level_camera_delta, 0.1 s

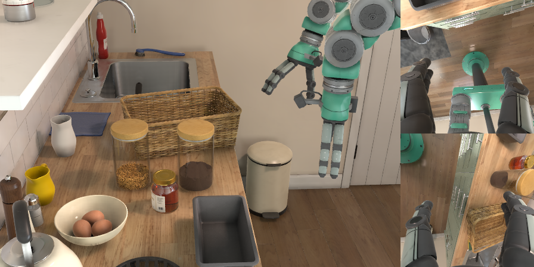R 251 510 1252, -32 93 -17, -87 -36 -33, 126, tips 0 -75 146, 12 74 147, -12 74 147. L 276 502 899, 0 100 0, 22 0 97, 126, tips 0 75 145, 12 -74 147, -12 -74 147. Camera 745, 0 45 89, 100 0 0

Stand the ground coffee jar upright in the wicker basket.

R456512487478537507500t500500500i500500500m500500500 L500500500
